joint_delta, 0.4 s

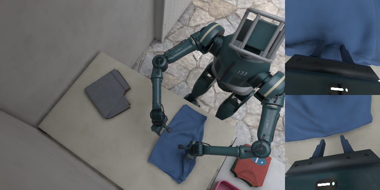R joints 79 17 -89 64 -89 74 -60, 564 -50 114, 0 23 -97, 97 25 6, 50. L joints 75 33 -101 80 -93 59 -20, 519 141 23, 5 -20 -98, -92 -39 3, 52. Torso joints 432. Base. Camera 835 157 1498, -23 -31 -92, -75 66 -4

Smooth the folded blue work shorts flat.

L497514500506500497492500 B500500500
